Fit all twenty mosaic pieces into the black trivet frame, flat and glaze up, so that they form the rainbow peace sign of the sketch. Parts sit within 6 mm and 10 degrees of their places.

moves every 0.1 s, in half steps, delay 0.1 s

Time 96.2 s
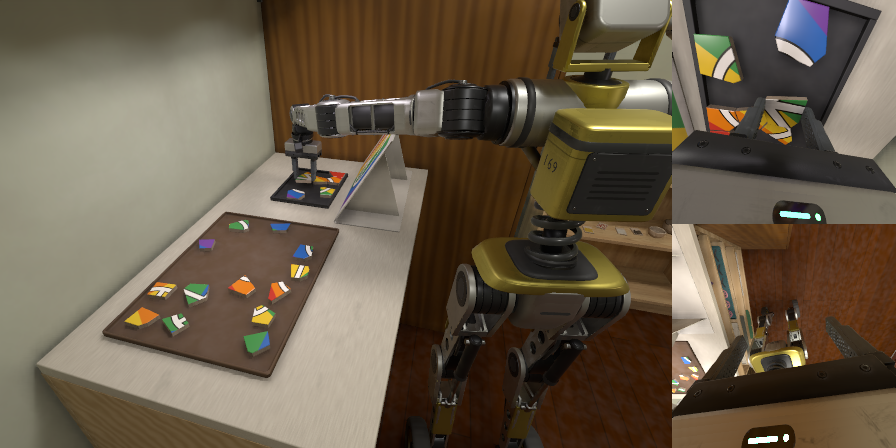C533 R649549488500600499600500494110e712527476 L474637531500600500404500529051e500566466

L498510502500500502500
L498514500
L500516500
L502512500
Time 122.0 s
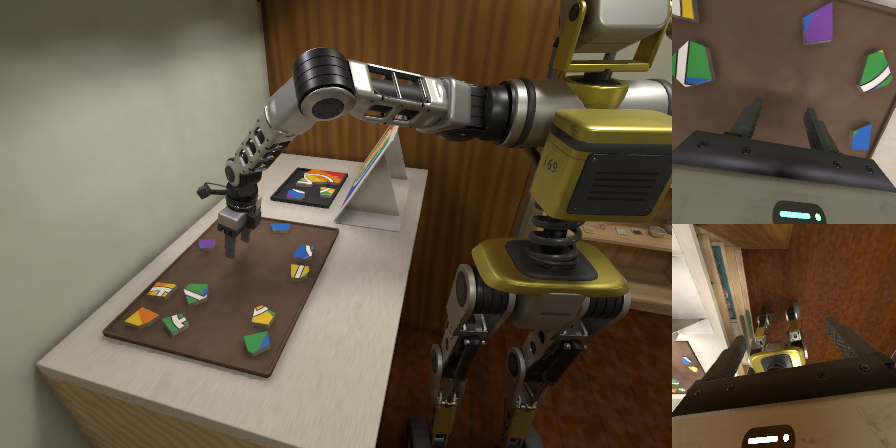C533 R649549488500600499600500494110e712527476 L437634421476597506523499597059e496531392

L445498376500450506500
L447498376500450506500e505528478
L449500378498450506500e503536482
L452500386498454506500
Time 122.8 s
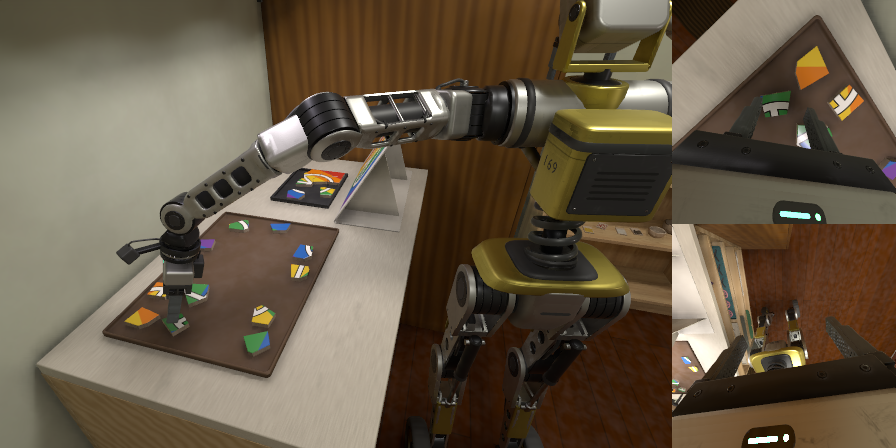C533 R649548488500600499600500494110e712527476 L417635376471595488460499591059e496547387

L492508488498494500500
L496506496e500512498
hold
hold
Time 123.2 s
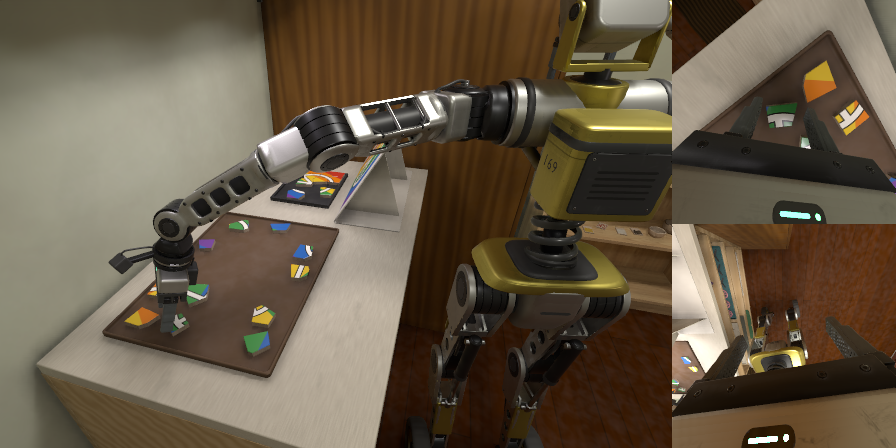C533 R649548488500600499600500494110e712526476 L416636374471595486457500590059e496550387

hold
hold
L502502500500498500500
L504504498500496500500
L504508498500496500500e502506494
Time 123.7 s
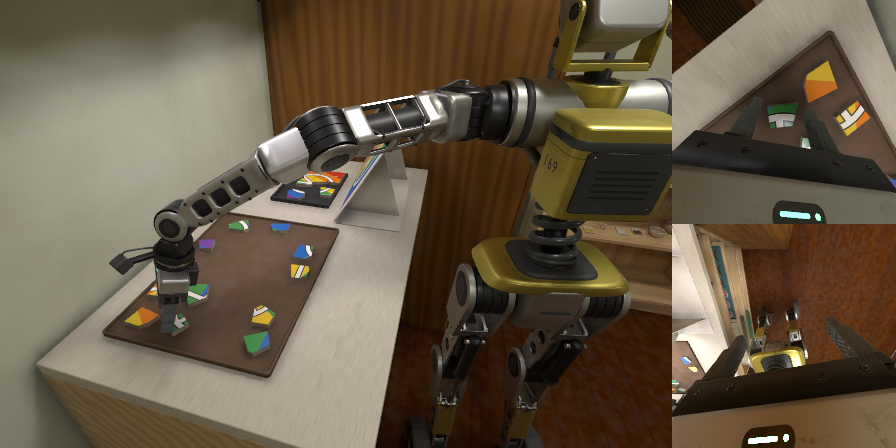C533 R649549488500600499600500494110e712526476 L417636374471595486456500590059e496550387

L502512498e506516494
L500518500e504522496
L500520500e504522498
L500516500e504518498
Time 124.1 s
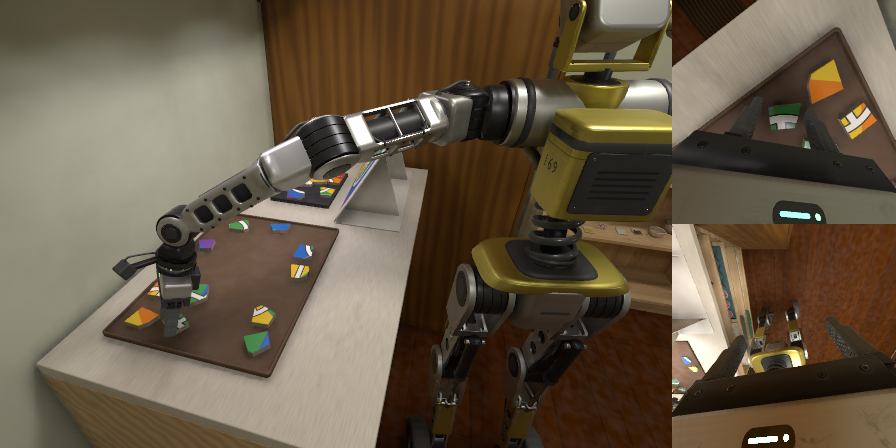C533 R649549488500600499600500494110e712527476 L417640374471595486455500589059e497555386

L500508500e502508500
Le502506498
hold
hold
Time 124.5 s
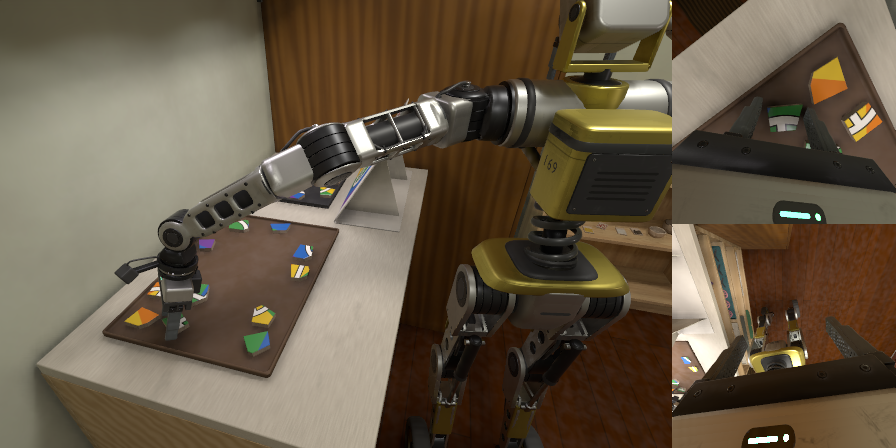C533 R649548488500600499600500494110e712527476 L417641373471595486455500589059e497556386

L500500500500498500478
hold
hold
hold
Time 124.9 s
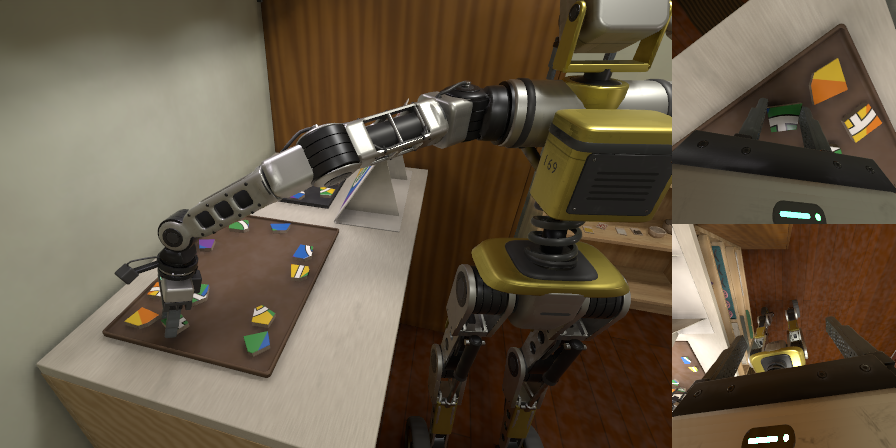C533 R649549488500600499600500494110e712527476 L417641373471595485454500589045e497556386

L500498500
L500490500
L500480500
L500474500
L500472500
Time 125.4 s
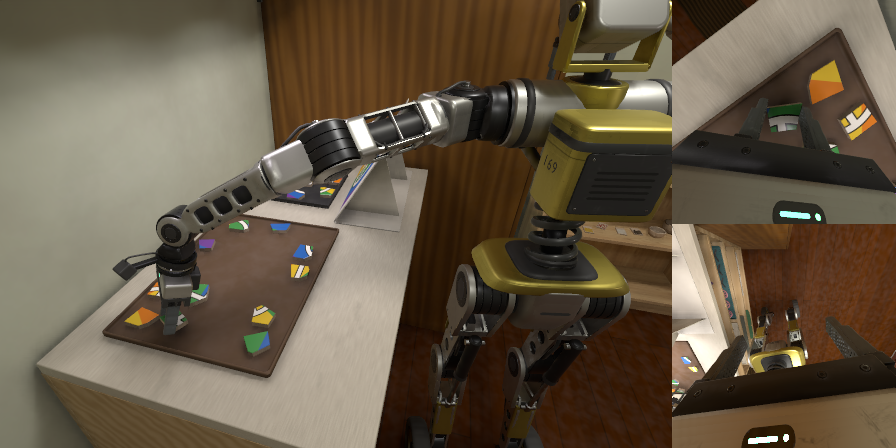C533 R649549488500600499600500494110e712527476 L417637374471595485454500589045e497553385

L500482500
hold
L500500500
hold
hold
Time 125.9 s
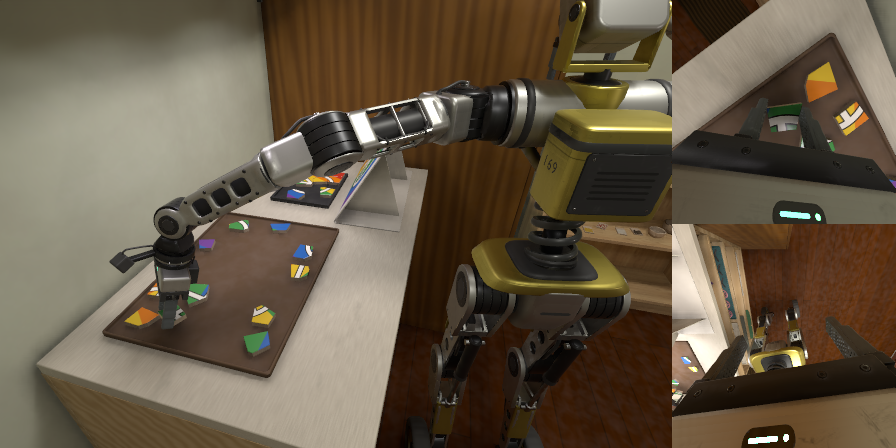C533 R649549488500600499600500494110e712527476 L417635374471595485454500589045e498551385

L502500502500502500500
L502500510
L505498526500504500500
L512498547500510500500
L519498571500514500500
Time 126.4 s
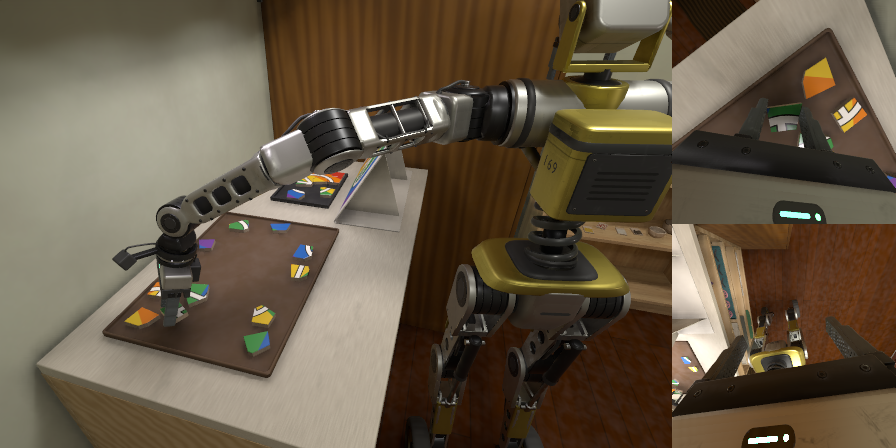C533 R649548488500600499600500494110e712527476 L418635378471595486457500590045e498547385

L524498593500518500500
L528498613500522500500
L531498623500524500500e487460534
L533498625500524500500e487470536
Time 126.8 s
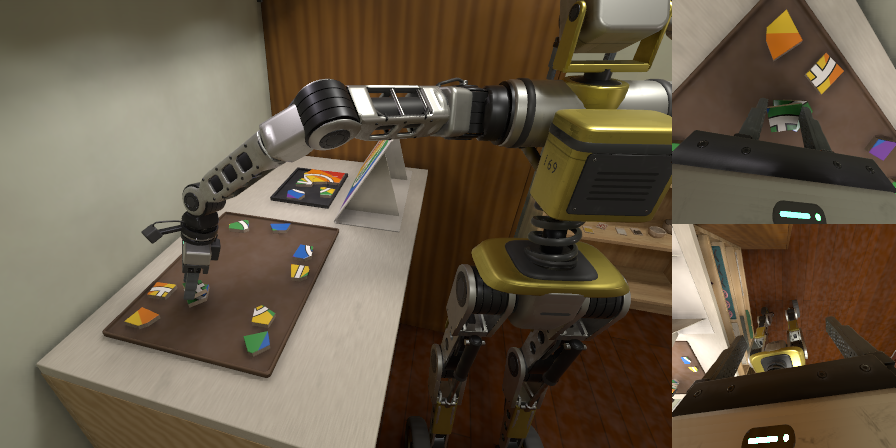C533 R649549488500600499600500494110e712527476 L424634400469594490471500596045e496537390

L531498625500524500500e484480539
L531498627502524500500
L533500627502524498500
L533500627500524498500
